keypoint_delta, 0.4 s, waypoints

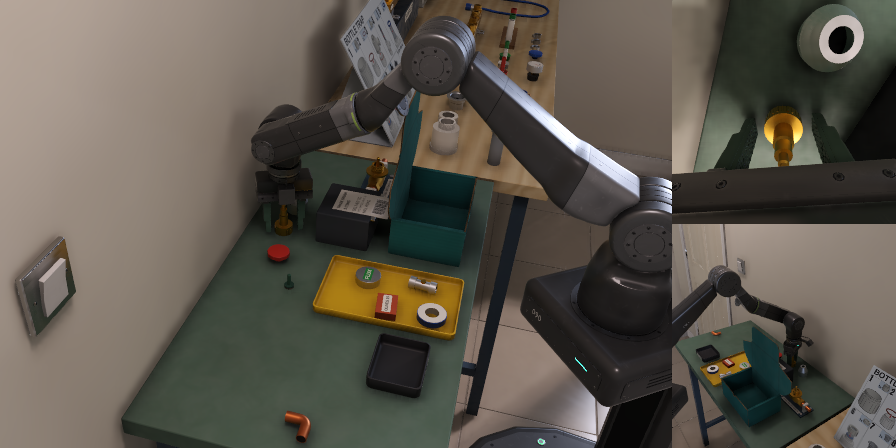R -70 869 1221, 0 100 0, 98 0 20, 56. Base. Camera 887, 3 58 82, 100 -4 0

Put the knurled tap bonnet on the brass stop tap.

R500502500553499511446500489 B500500500
